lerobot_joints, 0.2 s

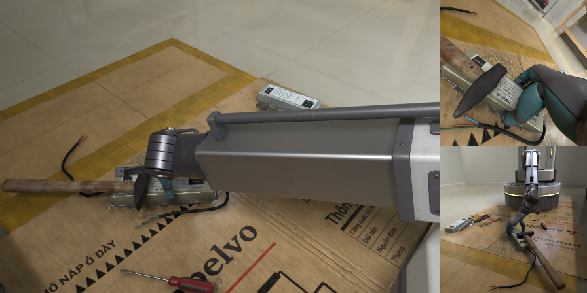R joints -17 68 237 -39 -54 79, 775 129 37, -1 1 -100, 73 -68 -1, 64, tips 15 8 122, 21 88 123, 4 86 123, -13 86 120, -28 86 105. Torso joints 10. Camera 325 434 655, 51 -53 -68, -72 -69 0
{"j1.pos": -16.8, "j2.pos": 67.8, "j3.pos": 236.9, "j4.pos": -38.7, "j5.pos": -54.3, "j6.pos": 79.0, "grip.pos": 68, "thumb_x.pos": 15.0, "thumb_y.pos": 8.3, "thumb_z.pos": 122.1, "index_x.pos": 21.0, "index_y.pos": 87.9, "index_z.pos": 122.9, "middle_x.pos": 3.8, "middle_y.pos": 86.0, "middle_z.pos": 122.6, "ring_x.pos": -12.5, "ring_y.pos": 86.4, "ring_z.pos": 119.6, "little_x.pos": -28.2, "little_y.pos": 86.2, "little_z.pos": 105.0, "t1.pos": 10.2}

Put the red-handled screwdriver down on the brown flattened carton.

{"j1.pos": -16.8, "j2.pos": 67.8, "j3.pos": 237.3, "j4.pos": -38.9, "j5.pos": -54.5, "j6.pos": 79.4, "grip.pos": 52, "thumb_x.pos": 16.3, "thumb_y.pos": 36.0, "thumb_z.pos": 117.0, "index_x.pos": 20.8, "index_y.pos": 73.1, "index_z.pos": 123.7, "middle_x.pos": 3.9, "middle_y.pos": 74.6, "middle_z.pos": 121.5, "ring_x.pos": -12.5, "ring_y.pos": 82.3, "ring_z.pos": 119.6, "little_x.pos": -28.2, "little_y.pos": 90.8, "little_z.pos": 103.5, "t1.pos": 10.2}
